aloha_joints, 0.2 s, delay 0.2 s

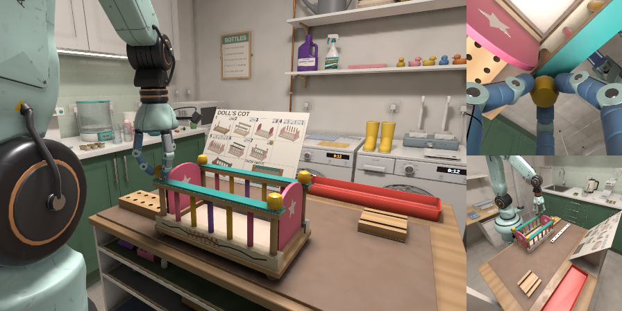R joints -24 0 126 -3 49 -168, 313 141 177, 1 0 -100, -97 -24 -1, 22, tips 0 -19 146, 16 10 147, -15 10 147. Torso joints 307. Base. Camera -90 -329 354, 81 54 -24, 55 -84 -1
[-0.427, -0.008, 2.204, -0.052, 0.852, -2.927, 0.15, 0.000, -0.019, 0.146, 0.016, 0.010, 0.147, -0.015, 0.010, 0.147, 0.307, 0.000, 0.000, 0.000]

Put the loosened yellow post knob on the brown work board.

[-0.299, -0.056, 2.180, -0.037, 0.916, -2.545, 0.04, 0.000, -0.009, 0.142, 0.003, 0.004, 0.141, -0.003, 0.003, 0.140, 0.307, 0.000, 0.000, 0.000]
